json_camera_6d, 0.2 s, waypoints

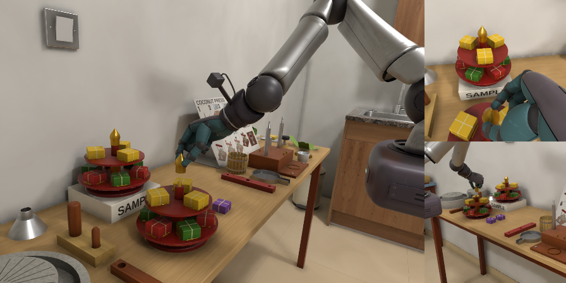R -69 41 673, -53 85 -8, -52 -24 82, 11, tips 15 29 124, 15 65 125, 7 45 63, -10 43 56, -22 42 50. Base. Camera 395, 7 -97 -25
{"arm": {"position": [-0.069, 0.041, 0.673], "rotation": [-0.673, -0.475, -0.566, -0.518, -0.244, 0.820], "gripper": 0.011, "thumb": [0.015, 0.029, 0.124], "index": [0.015, 0.065, 0.125], "middle": [0.007, 0.045, 0.063], "ring": [-0.010, 0.043, 0.056], "little": [-0.022, 0.042, 0.050]}, "base": [0.000, 0.000, 0.000]}

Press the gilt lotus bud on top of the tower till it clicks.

{"arm": {"position": [-0.071, 0.055, 0.665], "rotation": [-0.673, -0.476, -0.567, -0.519, -0.242, 0.820], "gripper": 0.000, "thumb": [0.016, 0.042, 0.121], "index": [0.017, 0.052, 0.121], "middle": [0.007, 0.045, 0.063], "ring": [-0.010, 0.043, 0.056], "little": [-0.022, 0.042, 0.050]}, "base": [0.000, 0.000, 0.000]}
